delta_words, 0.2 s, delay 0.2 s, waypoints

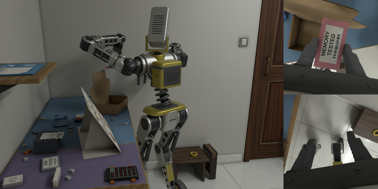R -6 537 2108, -10 99 10, 73 0 68, 60. L -223 356 1929, -33 94 8, 26 1 96, 47. Base. Camera 685, 0 29 96, 100 1 0

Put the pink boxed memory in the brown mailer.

R right 0 tipaway 1 L right 18 down 111 away 3 cw 2 tipright 1 close 4 B500500500
